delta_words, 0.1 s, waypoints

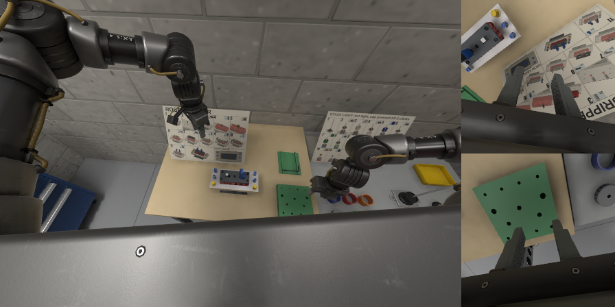R 355 644 189, 0 100 0, 99 0 -16, 40. L -125 490 395, 0 100 0, -61 0 79, 40. Base. Camera 796, 0 86 51, 100 0 0

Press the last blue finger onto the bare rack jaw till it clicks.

R away 1 cw 1 L down 1 away 2 tipaway 0 B518500500
